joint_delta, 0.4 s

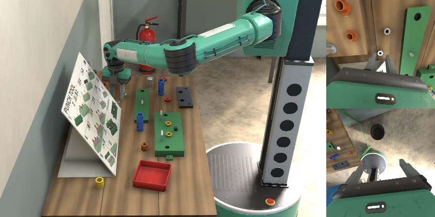R joints 113 55 -92 118 -70 98 -115, 478 -242 336, 0 0 -100, 0 -100 0, 110. L joints 84 43 -100 88 86 -76 -53, 641 266 50, -1 0 -100, -99 16 1, 29. Torso joints 651. Base. Camera 346 1793 962, 6 -84 -53, -100 -8 2

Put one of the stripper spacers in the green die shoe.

R498501499502498498500500 L481491487483490527496500 T503 B500500500
